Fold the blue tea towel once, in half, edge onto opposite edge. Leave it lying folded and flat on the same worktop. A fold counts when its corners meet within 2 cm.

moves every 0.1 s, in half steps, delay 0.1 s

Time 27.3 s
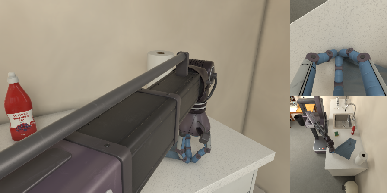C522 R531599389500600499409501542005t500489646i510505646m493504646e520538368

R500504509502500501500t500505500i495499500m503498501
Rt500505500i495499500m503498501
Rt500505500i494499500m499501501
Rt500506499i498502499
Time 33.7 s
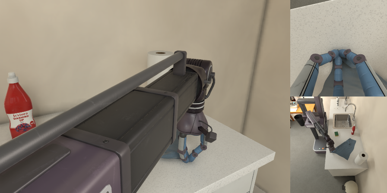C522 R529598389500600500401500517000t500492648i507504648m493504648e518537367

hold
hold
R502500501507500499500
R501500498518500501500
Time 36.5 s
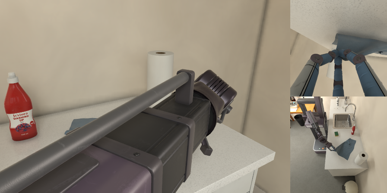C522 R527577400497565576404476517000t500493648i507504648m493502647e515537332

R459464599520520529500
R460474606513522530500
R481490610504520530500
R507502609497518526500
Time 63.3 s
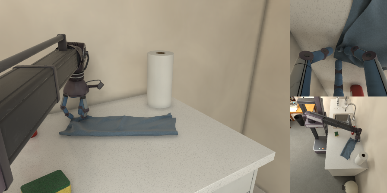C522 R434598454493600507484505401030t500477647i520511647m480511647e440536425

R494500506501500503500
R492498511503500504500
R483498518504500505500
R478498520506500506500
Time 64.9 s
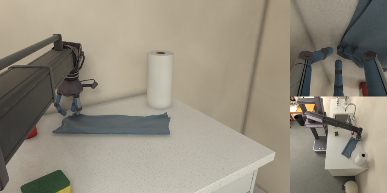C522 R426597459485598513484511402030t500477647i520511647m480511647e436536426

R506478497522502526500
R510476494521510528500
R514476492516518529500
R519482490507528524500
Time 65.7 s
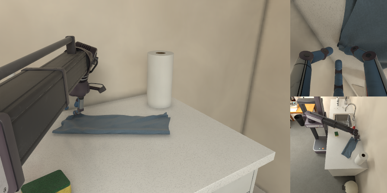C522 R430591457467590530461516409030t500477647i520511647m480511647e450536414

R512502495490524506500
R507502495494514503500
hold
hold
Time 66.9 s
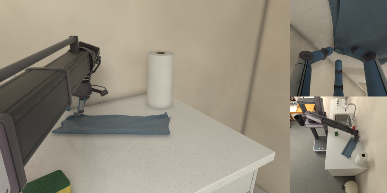C522 R432594456469593521450502414030t500477647i520511647m480511647e451537417

R496516503466496483500
R495516502469496478500
R493514501471498475500
R493508501476498478500
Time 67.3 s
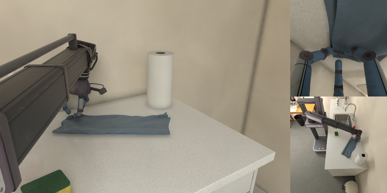C522 R431596456477597503451491413030t500477647i520511647m480511647e447536428

R495504502482498483500
R495502502490498490500
R489500499
R481500497
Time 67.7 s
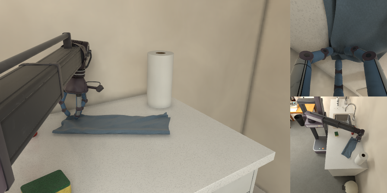C522 R430597456486599493451487414030t500477647i520511647m480511647e440536435

R475500495
R472500496
R473500494
R478500495
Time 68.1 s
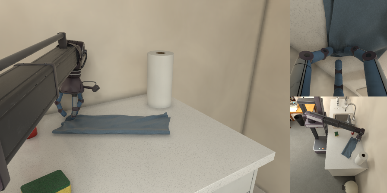C522 R427597456487599493451487414030t500477647i520511647m480511647e437536435

R482500495
R488500498
hold
hold
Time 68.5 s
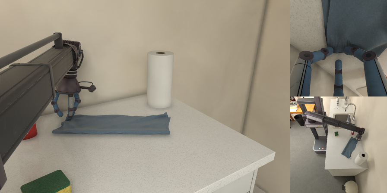C522 R424597455487599493451487414030t500477647i520511647m480511647e434536434

hold
R494500499501500498500
R489500499502500496500
R486502497503500495500
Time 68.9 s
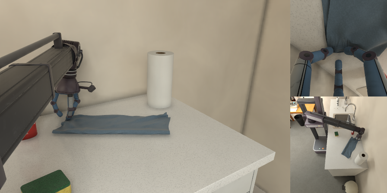C522 R423597455487599493451488414030t500477647i520511647m480511647e434536434

R487502495505500496500
R491500495510502499500
R496500495519502503500
R500496496528502506500
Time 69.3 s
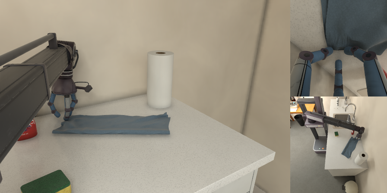C522 R421598454489599496451492413030t500477647i520511647m480511647e430536432

R503492495536502509500
R503486495543502510500
R504482493545504509500
R507476492547504505500
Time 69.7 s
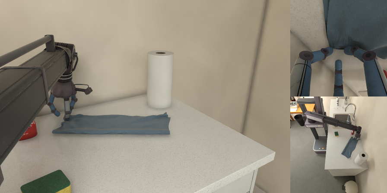C522 R421596454485598516450506414030t500477647i520511647m480511647e433536421

R514470492546504503500
R531466490546504500500
R552464488546504496500
R580468491538504489500
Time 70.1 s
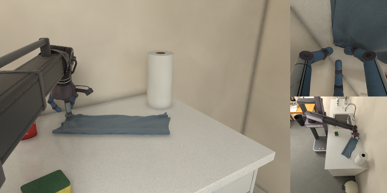C522 R424592454484590540448527419030t500477647i519511647m480511647e435536406

R598474497529506484500
R595482502519506483500
R576490503512504486500
R547494501
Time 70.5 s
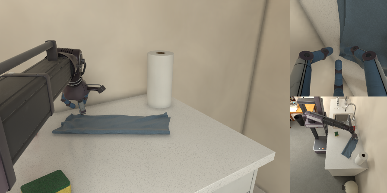C522 R439588454492583555448543426030t500477647i520511647m480511647e444536395

hold
R509498500501502498500
hold
hold
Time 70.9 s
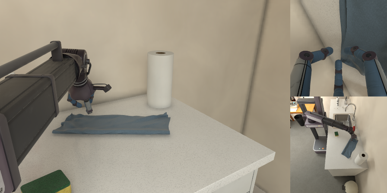C522 R443587454495582556449546427030t500477647i520511647m480511647e447537394

hold
R525498500
R555498500501500498500
R593496501502500496500
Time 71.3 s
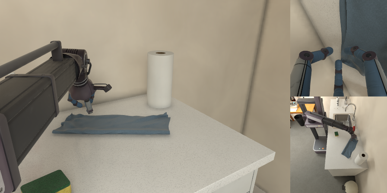C522 R445587454495582556449546428030t500477647i519511647m480511647e447536394

R618498501503502495500
R633498502
R639498505502502496500
R642498507500502496500
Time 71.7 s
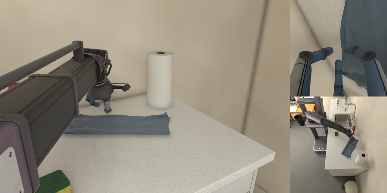C522 R463587454497582557449548429030t500477647i519511647m480511647e460536394

R642500507500504496500
R641502509498510499500
R641504509496516503500
R640508511493520508500
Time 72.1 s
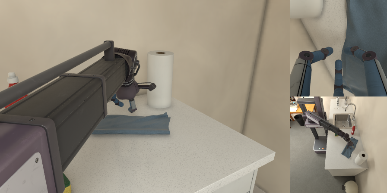C522 R485587455500582557448549430030t500477647i520511647m480511647e479536395

R641510513490522510500
R636518513483518511500
R627522513477514508500
R600524509475508504500
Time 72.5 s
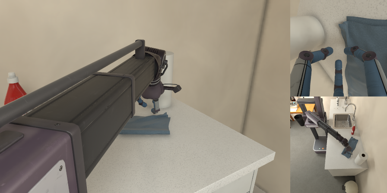C522 R508589457501585552438542433030t500477647i519511647m480511647e497536400

R568520505478504502500
R536514501
hold
hold
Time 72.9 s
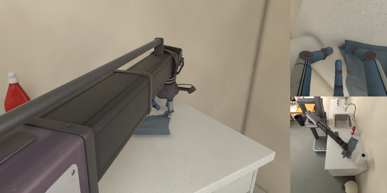C522 R519592458501590543436533431030t500477647i520511647m480511647e510536408

R502500501498500499500
hold
hold
R500506504493500501500
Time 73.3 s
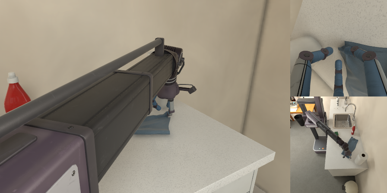C522 R519592458501591542436533431030t500477647i519511647m480511647e510536409

R502512508484500500500
R504518514475500500500
R505520516468500501500
R503520515465500501500
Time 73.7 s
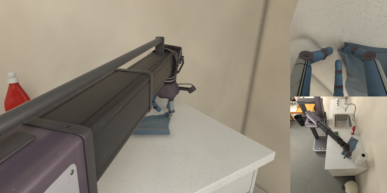C522 R519594459501594534436527428030t500477647i520511647m480511647e511536413

R502518513462500502500
R502514508461500501500
R502510505462500502500
R503506504468500501500
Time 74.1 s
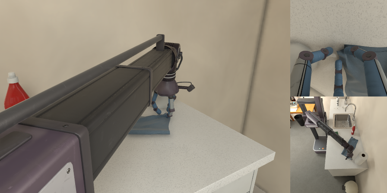C522 R520597460500599514436511424030t500477647i519511647m480511647e512536427

R501504503477500501500
hold
R500500500493500501500
hold
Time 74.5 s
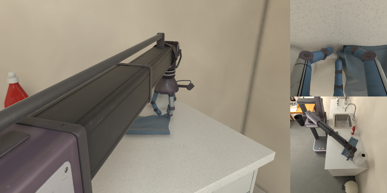C522 R520598461500600501436501423030t500477647i519511647m480511647e513536436

hold
hold
hold
R500500500
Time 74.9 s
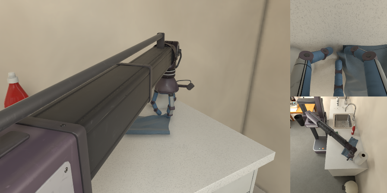C522 R520598460500600500436500423030t500477647i519511647m480511647e513536436

R500502500
hold
hold
hold
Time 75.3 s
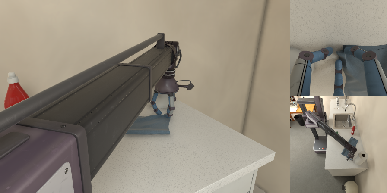C522 R520598460500600500436500423030t500477647i519511647m480511647e513537436

hold
R503500504500512500500t500495500i505503500m496503500
R504500509500524500500t500494500i506503500m495503500
R505500512500534500500
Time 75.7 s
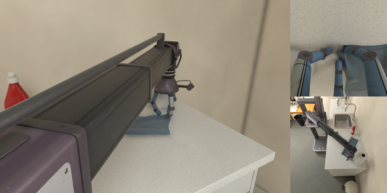C522 R520598461500600500434500425034t500474647i522512647m478513647e513537436

R505500512500534500500
R505500507500524500500
hold
R502500501
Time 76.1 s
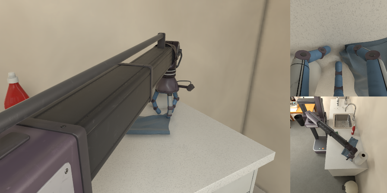C522 R521598462500600500422500437042t500471647i525514647m475514647e513537438

R500500500500502500500
hold
hold
hold
